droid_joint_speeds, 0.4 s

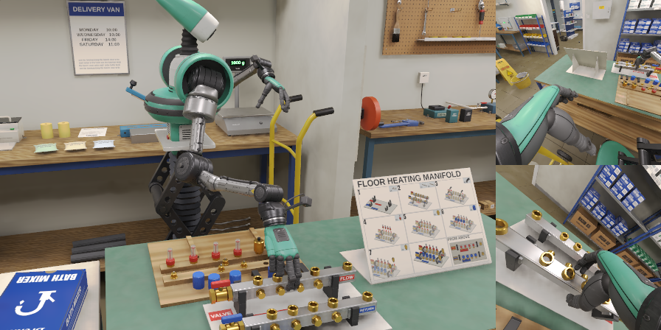R joints -19 24 67 84 9 -65 30, 94 -767 84, 0 0 -100, 0 -100 0, 51, tips 15 14 125, 24 80 126, 6 80 125, -10 41 64, -22 39 58. L joints 45 46 -37 125 91 -73 24, 336 22 368, -39 -38 -84, -66 75 -3, 96, tips 15 12 123, 21 -106 124, 4 -106 125, -13 -107 122, -28 -104 102. Torso joints 401. Base. Camera -313 -1709 724, 29 90 -31, 95 -30 1

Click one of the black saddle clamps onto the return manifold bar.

[-0.01, 0.01, 0.03, 0.08, 0.02, -0.09, -0.01, 0.47, 0.000, 0.000, 0.000, 0.000, 0.000, 0.000, 0.000, 0.000, 0.000, 0.000, 0.000, 0.003, 0.000, 0.000, 0.000, 0.00, 0.00, 0.00, 0.00, 0.00, 0.00, 0.00, 0.00, 0.000, 0.000, 0.000, 0.000, 0.000, 0.000, 0.000, 0.000, 0.000, 0.000, 0.000, 0.000, 0.000, 0.000, 0.000, 0.000, 0.000, 0.000, 0.000]
